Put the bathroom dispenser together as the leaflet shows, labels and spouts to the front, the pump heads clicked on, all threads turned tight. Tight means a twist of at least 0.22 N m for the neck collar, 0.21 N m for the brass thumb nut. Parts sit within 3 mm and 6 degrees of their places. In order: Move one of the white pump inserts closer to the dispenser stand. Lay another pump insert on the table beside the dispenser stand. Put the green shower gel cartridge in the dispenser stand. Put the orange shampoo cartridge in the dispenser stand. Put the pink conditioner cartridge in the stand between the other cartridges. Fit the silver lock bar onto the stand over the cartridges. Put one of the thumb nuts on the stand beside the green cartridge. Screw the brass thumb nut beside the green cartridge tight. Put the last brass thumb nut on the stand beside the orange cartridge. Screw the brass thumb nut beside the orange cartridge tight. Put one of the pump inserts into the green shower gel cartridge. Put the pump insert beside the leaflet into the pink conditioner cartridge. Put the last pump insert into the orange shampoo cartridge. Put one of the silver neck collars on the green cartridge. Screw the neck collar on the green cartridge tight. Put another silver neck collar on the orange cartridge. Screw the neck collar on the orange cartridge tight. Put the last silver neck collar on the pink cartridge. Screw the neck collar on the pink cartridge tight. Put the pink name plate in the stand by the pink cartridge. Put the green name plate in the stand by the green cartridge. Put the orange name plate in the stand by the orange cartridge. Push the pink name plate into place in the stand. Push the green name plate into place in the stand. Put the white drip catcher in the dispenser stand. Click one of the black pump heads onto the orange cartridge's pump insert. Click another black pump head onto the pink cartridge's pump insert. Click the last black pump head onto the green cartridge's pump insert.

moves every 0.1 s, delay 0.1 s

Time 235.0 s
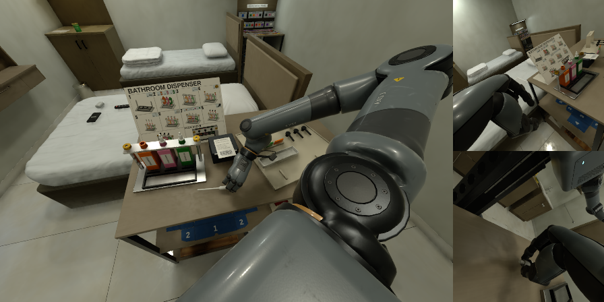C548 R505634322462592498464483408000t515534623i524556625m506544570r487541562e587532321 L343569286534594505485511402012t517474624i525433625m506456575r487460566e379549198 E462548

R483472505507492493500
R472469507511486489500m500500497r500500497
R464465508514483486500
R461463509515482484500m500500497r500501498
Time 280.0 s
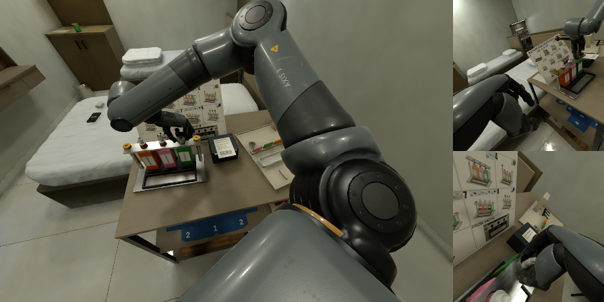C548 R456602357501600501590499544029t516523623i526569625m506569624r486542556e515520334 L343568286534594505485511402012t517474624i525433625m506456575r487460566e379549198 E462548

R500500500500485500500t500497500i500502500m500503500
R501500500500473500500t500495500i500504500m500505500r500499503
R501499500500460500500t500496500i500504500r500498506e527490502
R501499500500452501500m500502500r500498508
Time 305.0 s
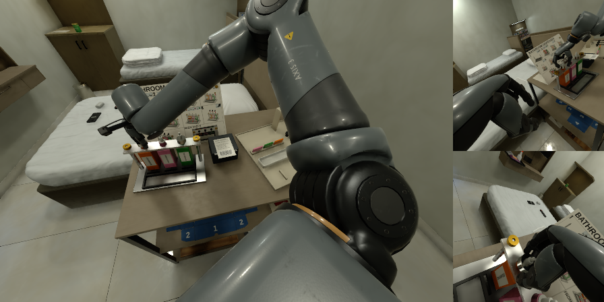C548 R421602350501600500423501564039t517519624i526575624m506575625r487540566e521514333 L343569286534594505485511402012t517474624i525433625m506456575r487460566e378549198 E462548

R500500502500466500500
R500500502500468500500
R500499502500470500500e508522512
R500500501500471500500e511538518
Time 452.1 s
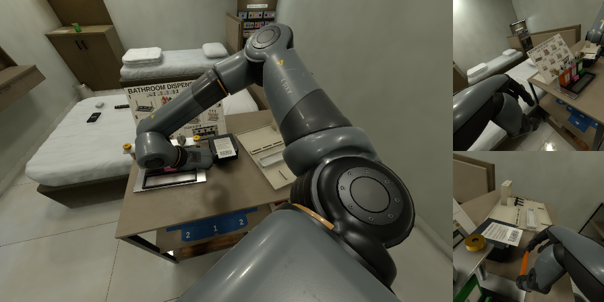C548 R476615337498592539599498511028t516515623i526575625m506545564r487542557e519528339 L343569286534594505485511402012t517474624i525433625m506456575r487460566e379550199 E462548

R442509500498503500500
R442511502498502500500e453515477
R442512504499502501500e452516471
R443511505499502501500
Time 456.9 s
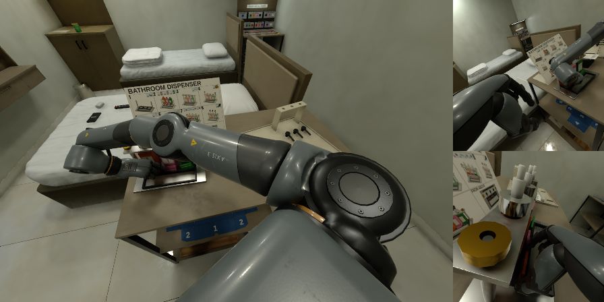C548 R422633339502594535600497502037t517510624i527583625m506544575r487541566e475558309 L343569286534594505485511402012t517474624i525433625m506456575r487460566e379550199 E462548

R500496500
R500495500
R500493500
R500492499
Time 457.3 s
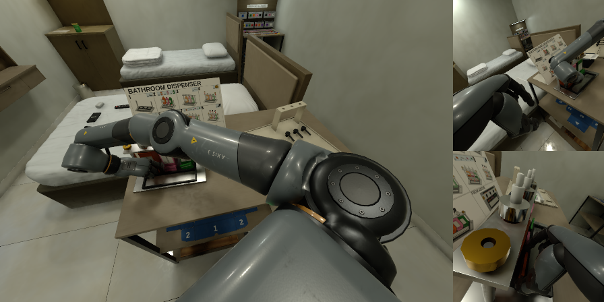C548 R422631339502594535600498502037t517510624i527583625m506544575r487541566e475557309 L343569286534594505485511402012t517474624i525433625m506456575r487460566e379550199 E462548

R500491499
R501493500
hold
hold
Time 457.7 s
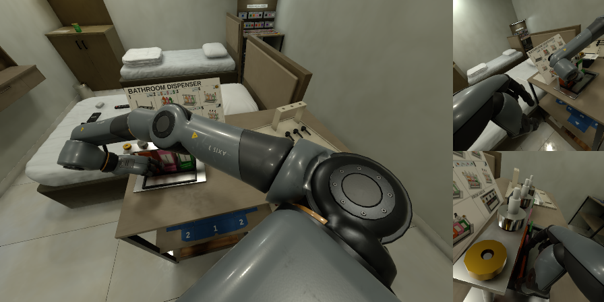C548 R423628339502594535600498502037t517510624i527583625m506544575r487541566e476554311 L343569286534594505485511402012t517474624i525433625m506456575r487460566e379550199 E462548

hold
R505498499501495503500
R510497499503489506500
R515496499504485508500
R517496498504482509500
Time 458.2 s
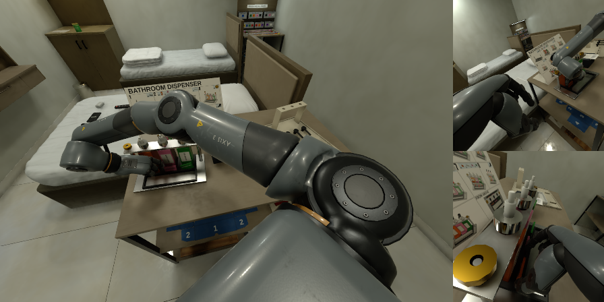C548 R425628339495593537599502510037t517510624i527583625m506544575r487541566e480548316 L343569286534594505485511402012t517474624i525433625m506456575r487460566e379550199 E462548

R517497497504481509500
R517499497505482508500
R515499498504485507500
R512500498503488506500
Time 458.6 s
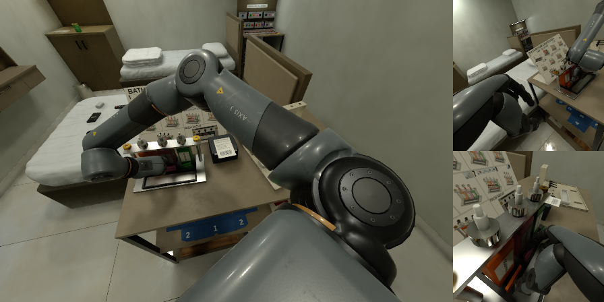C548 R431626338471588538592513538037t517510624i527583625m506544575r487541566e491534326 L342569286534594505485511402012t517474624i525433625m506456575r487460566e379550199 E462548

R508500499501493503500
R503500499
R500500499500499500500
hold
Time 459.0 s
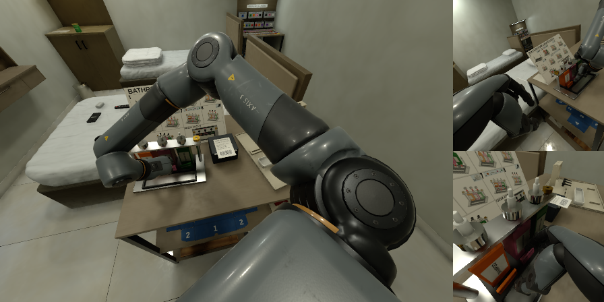C548 R434626338462585536586518548037t517510624i527583625m506544575r487541566e495530328 L342568286534594505485511402012t517474624i525433625m506456575r487460566e378550199 E462548

hold
R500500500
hold
R500503500
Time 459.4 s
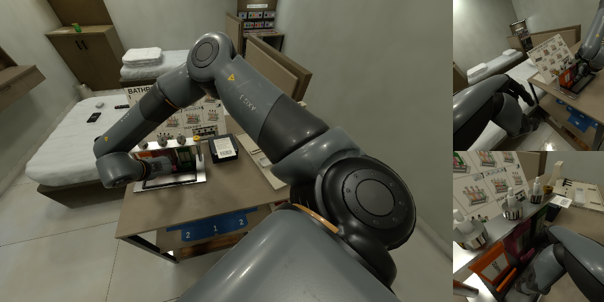C548 R434626337462585536585518549037t517510624i527583625m506544575r487541566e495530328 L342569286534594505485511402012t517474624i525433625m506456575r487460566e379550199 E462548

R500505501
R500506501
R500505500
R501503500500501499500
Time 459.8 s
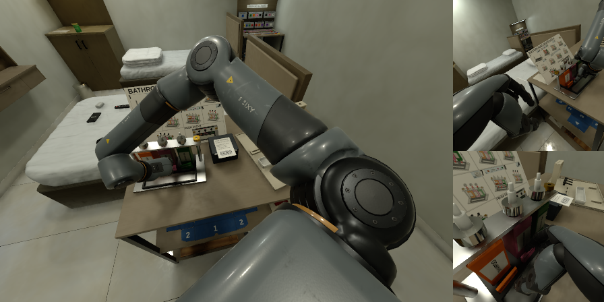C548 R434628338462585536585518549037t517510624i527583625m506544575r487541566e495531328 L343569286534594505485511402012t517474624i525433625m506456575r487460566e379550199 E462548

hold
R501502499500500500500
R501502497
R501502496
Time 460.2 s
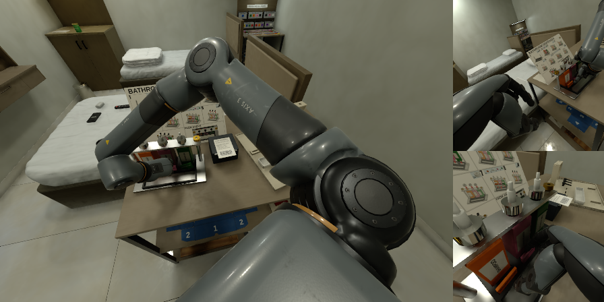C548 R434628338463585537586517549037t517510624i527582625m506544575r487541566e494532328 L343569286534594505485511402012t517474624i525433625m506456575r487460566e379550199 E462548

R501502496
hold
Ri500501499
R500500500
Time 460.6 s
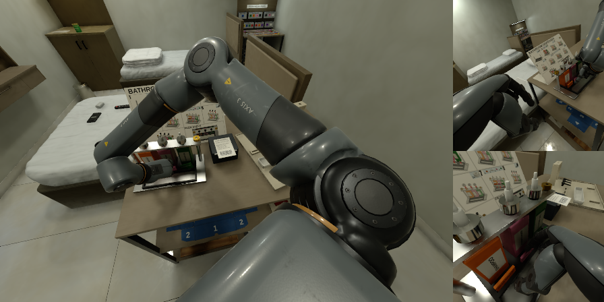C548 R434628337463585537586516549037t517510624i527582625m506544575r487541566e494532328 L342569286534594505485511402012t517474624i525433625m506456575r487460566e379550199 E462548

R500498500
R502491500i500501500
R505486501i500500501
R516488502
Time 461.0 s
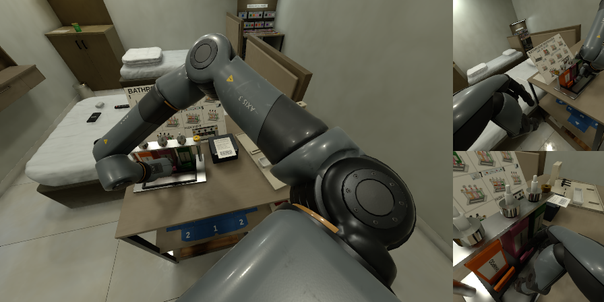C548 R435626336462585537586517549037t517510624i527583624m506544575r487541566e495530328 L343569286534594505485511402012t517474624i525433625m506456575r487460566e379550199 E462548

R528494503
R536497505
R539498506
R538500506
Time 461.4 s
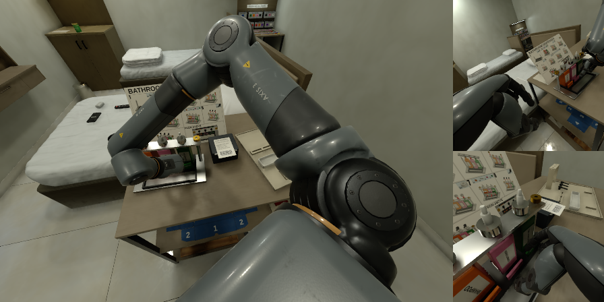C548 R447623338462585536586517549037t517510624i527583625m506544575r487541566e503525331 L343569286534594505485511402012t517474624i525433625m506456575r487460566e379550199 E462548

R535503505
R525510505e512498504
R514517505
R506519503
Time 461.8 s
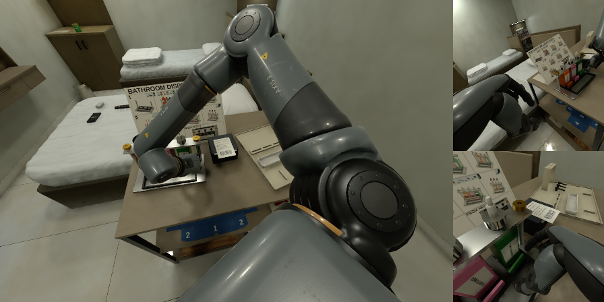C548 R460626341462585536586517549037t517510624i527583625m506544575r487541566e512522334 L342568286534594505485511402012t517474624i525433625m506456575r487460566e378550199 E462548

R502517501
R500510500
hold
hold
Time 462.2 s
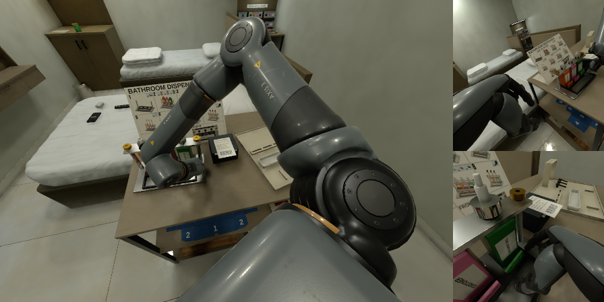C548 R461632341462585536586517549037t517510624i527583625m506544575r487541566e511526335 L343569286534594505485511402012t517474624i525433625m506456575r487460566e379550199 E462548

hold
hold
R498503500
R496505500
R496503500
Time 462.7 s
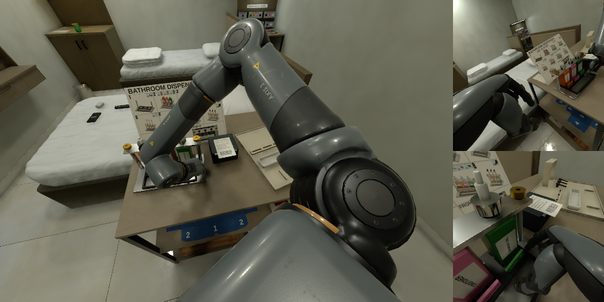C548 R461633341463585536586517549037t517510624i527583625m506544575r487541566e510527335 L342569286534594505485511402012t517474624i525433625m506456575r487460566e379550199 E462548

R497501499
R498500499
R498500499
hold
